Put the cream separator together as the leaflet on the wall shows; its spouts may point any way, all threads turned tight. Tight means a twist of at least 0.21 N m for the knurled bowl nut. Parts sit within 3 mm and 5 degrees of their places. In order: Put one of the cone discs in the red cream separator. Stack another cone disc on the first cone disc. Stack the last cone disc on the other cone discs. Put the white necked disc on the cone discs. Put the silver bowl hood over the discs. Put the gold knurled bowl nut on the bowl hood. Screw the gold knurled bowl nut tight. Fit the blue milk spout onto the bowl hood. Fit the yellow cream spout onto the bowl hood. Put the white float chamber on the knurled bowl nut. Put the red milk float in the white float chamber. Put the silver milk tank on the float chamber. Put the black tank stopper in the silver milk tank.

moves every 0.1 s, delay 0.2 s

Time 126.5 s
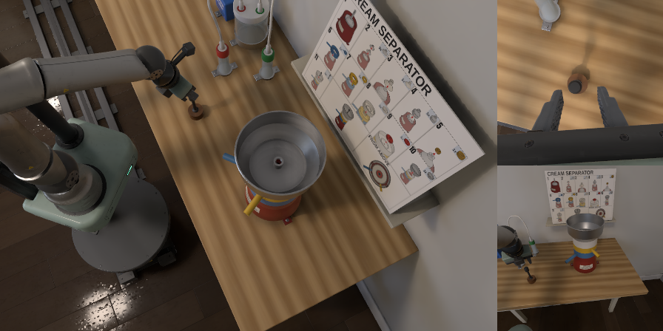C570 R455751399525594524572499430043e373657337

R500500500
hold
R501501500
R502508501
R502516502
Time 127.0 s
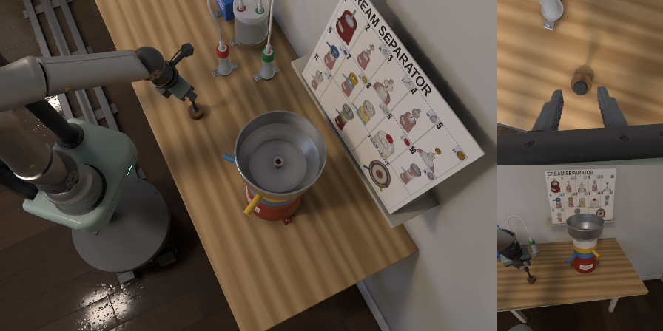C570 R454753400524594524572499430043e374657338

R503521503
R503521503
R503516502
R502510501
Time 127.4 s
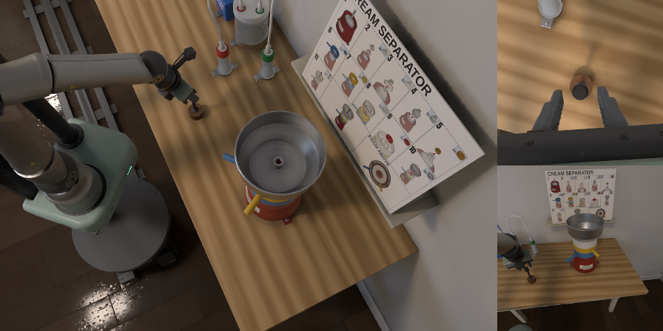C570 R455759401524594524572499430043e376657343

hold
hold
hold
R500500500500500501460
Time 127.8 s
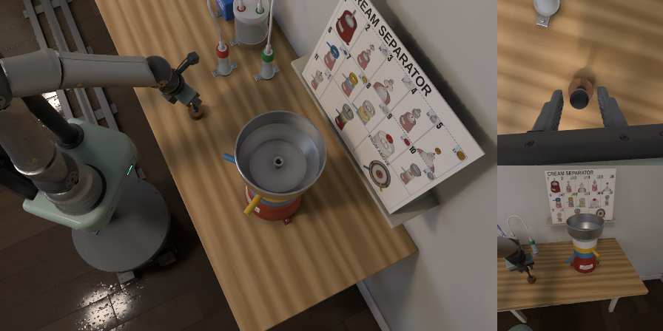C570 R455764401524594524572499430043e378658347

R500500500500500501460
R500500500500500500460
R500500500500500500479
hold
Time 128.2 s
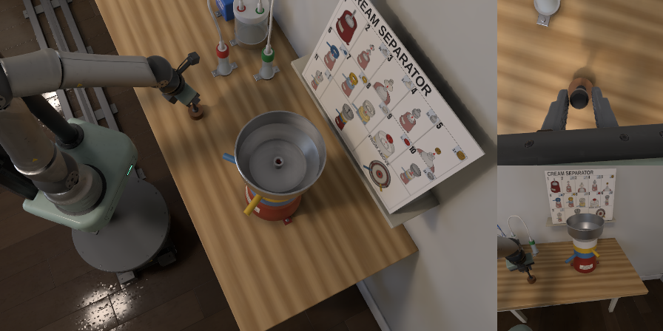C570 R455764401524594524572500430021e378658347

R500500500
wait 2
R500493500
R500484500
R500477499
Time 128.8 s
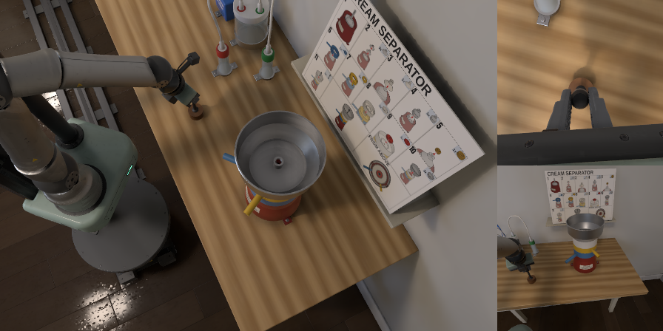C570 R455763401524594524572500430021e378658347

R502472498
R506465494500502500500
R509459490500503500500
R511455488500504500500e495500481
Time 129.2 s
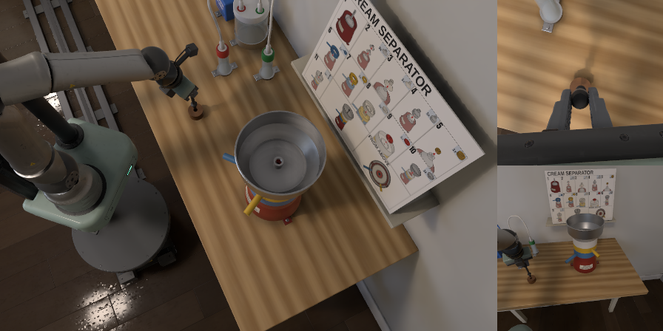C570 R456752400524594524571500430021e375657342

R513454486500505500500
R515454484500505500500
R516454483500506500500
R517456482500506500500
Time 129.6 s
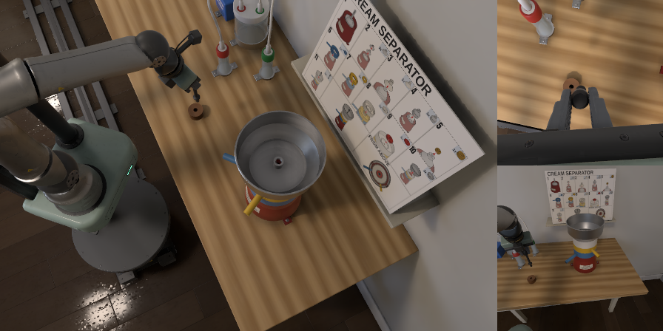C570 R461732395525594523567500425021e373657333

R518457481499505500500
R520458479499505500500
R521459478500505500500
R522461476500505500500
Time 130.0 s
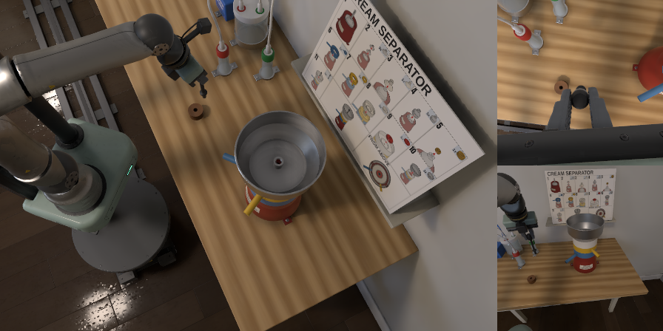C570 R469712386527594520560500420021e372657333

R523462475500505500500
R525464474500505500500
R526466471500506500500
R528470470500506500500e526506528
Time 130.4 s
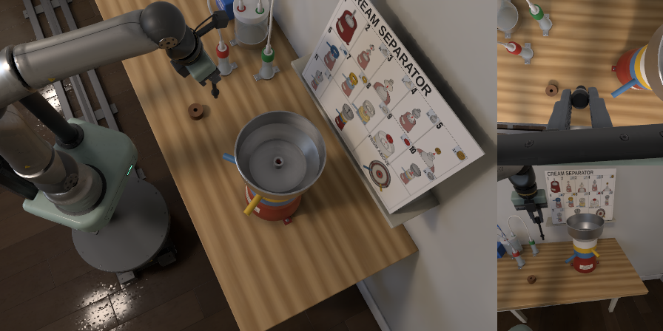C570 R479694375528594518554500416021e376657339

R529474468500505499500e533509528
R531479467499505499500e540512522
R533484463500505500500
R535492462500505500500
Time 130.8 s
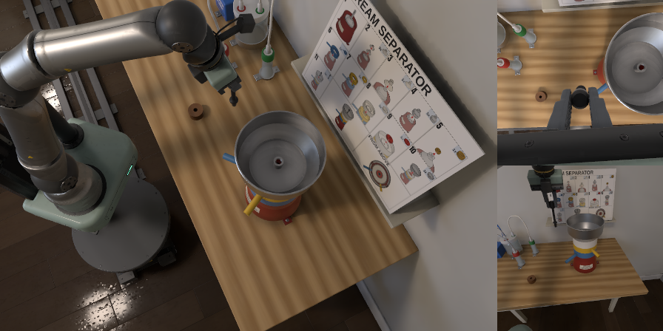C570 R491681362530594516546500411021e388660351

R535501461500506500500
R533512463500506500500
R530522466500505499500
R522528475500505499500
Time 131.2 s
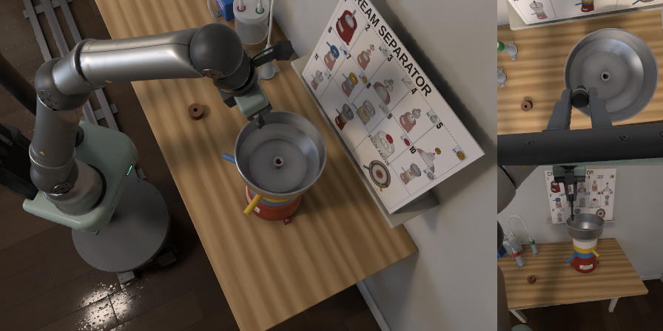C570 R506679345531594513539500408021e409668353

R514530483500504500500
R508525490500503500500
R503517495
R500508499
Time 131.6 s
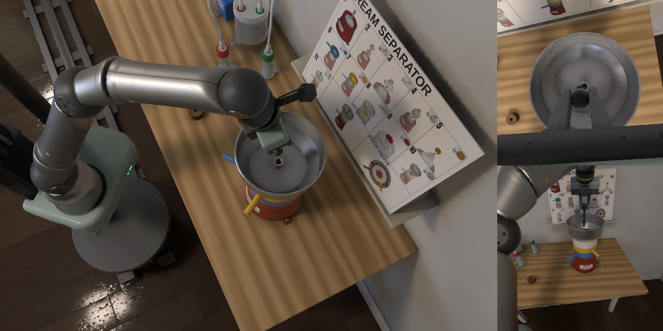C570 R515691335532594511533500406021e417671351

hold
hold
hold
R501505500
R501509501499500500500
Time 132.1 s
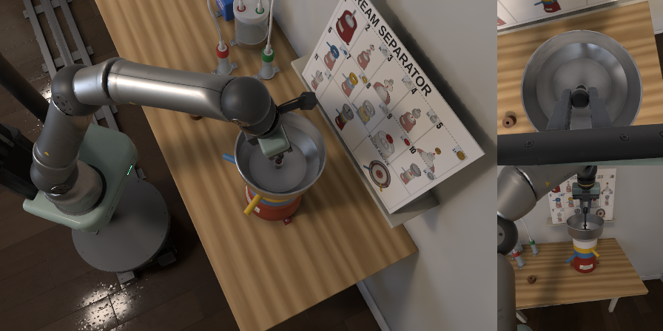C570 R516694335532594511532500405021e416671352

R500510501
R499511500
R500511499
R500510500
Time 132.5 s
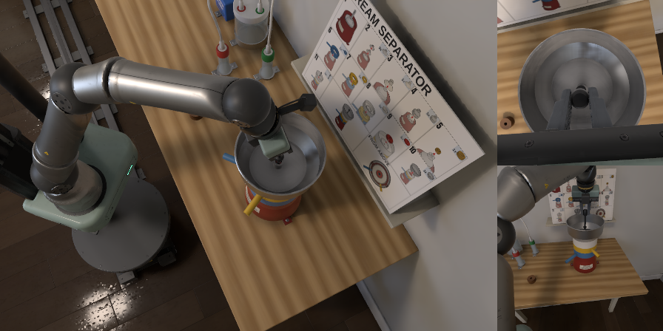C570 R516697335532594510532499405021e415670353

R500508500
R500506500
hold
hold
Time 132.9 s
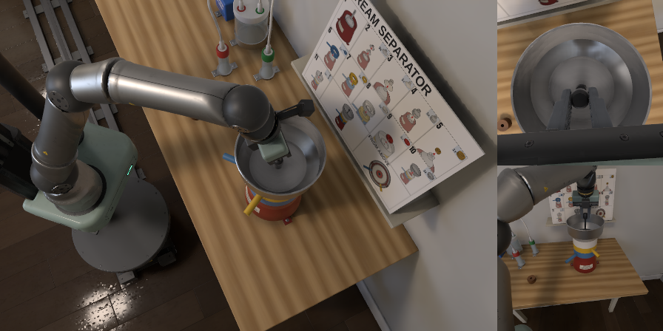C570 R516702335532594510532499405021e413670353

hold
R500500500500500500521
hold
hold
hold
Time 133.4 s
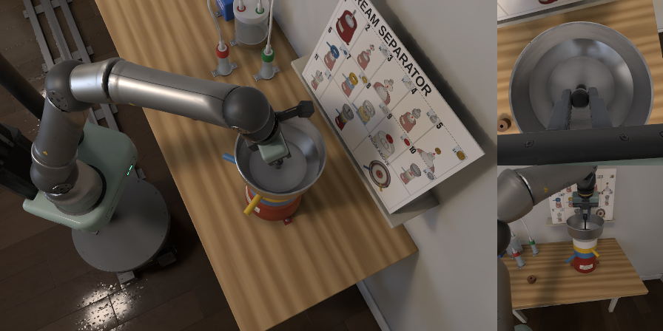C570 R516703335532594510532499405025e413669354

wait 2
R498492500
R495483500
R486477499500500499500
R476475500501500498500
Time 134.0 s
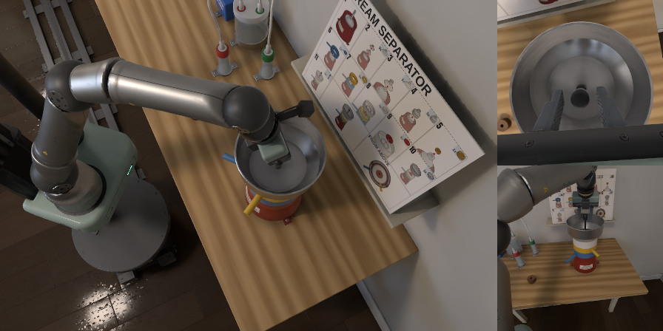C570 R516701335532594510532499405042e413669353

R463475502501500496500
R455480502501500496500
R454484502502500497500
R462487502501500497500
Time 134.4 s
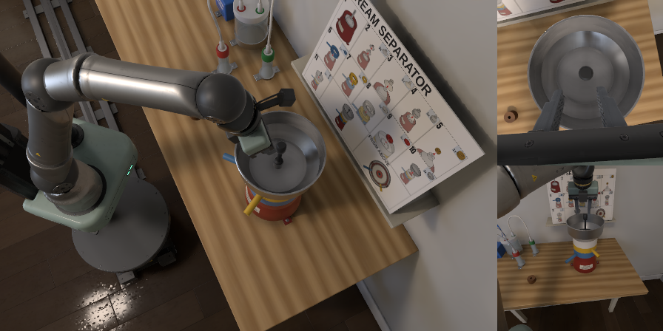C570 R505691335535593511532499405042e401664351

R472490501501500498500
R482494501501500499500
R492498501
hold
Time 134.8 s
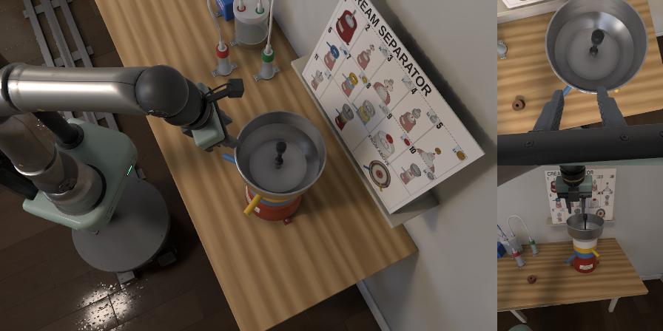C570 R488685335540591513532499405042e379658338

hold
hold
hold
hold
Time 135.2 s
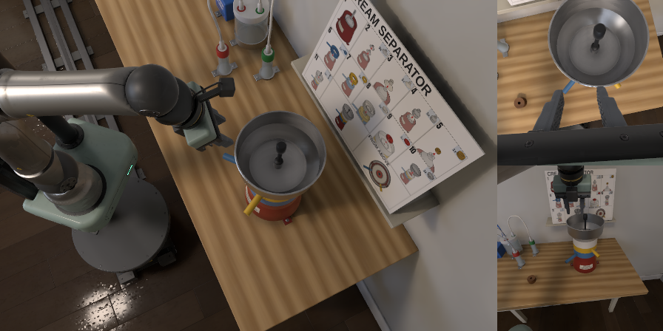C570 R486684336540591513532500405042e376657336

hold
hold
hold
hold
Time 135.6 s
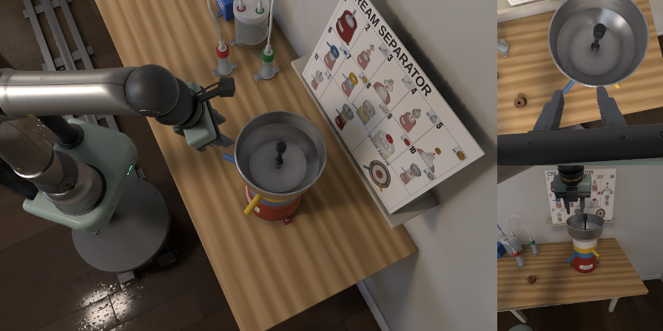C570 R486684336540591513532500405042e376657336

hold
hold
hold
hold
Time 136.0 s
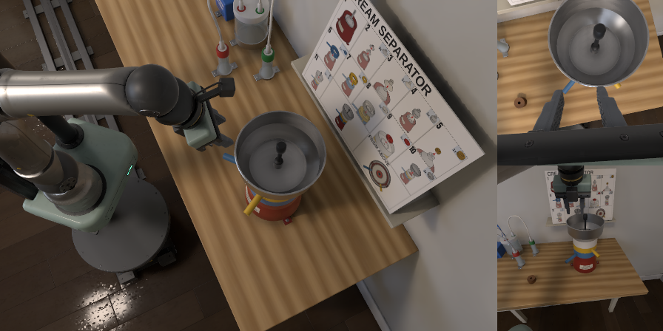C570 R486684336540591513532500405042e376657336

done
